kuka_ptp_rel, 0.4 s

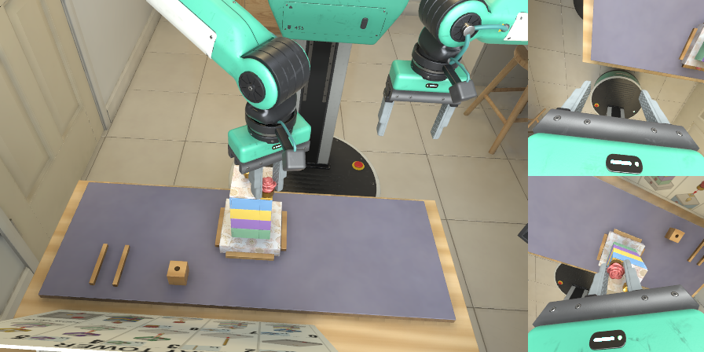R joints 115 23 -121 89 -66 71 22, 638 -112 931, 1 0 -100, 54 -84 1, 27. L joints 96 38 -86 114 97 -95 -101, 506 124 961, 0 0 -100, 3 -100 0, 84. Torso joints 540. Base. Camera 1078 -93 1432, -68 -4 -74, -9 100 3

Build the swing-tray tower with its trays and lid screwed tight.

R: PTP_REL {A1 3.49, A2 -2.18, A3 -5.56, A4 -0.06, A5 4.79, A6 -3.63, A7 49.32}
R: GRIP(26.2)
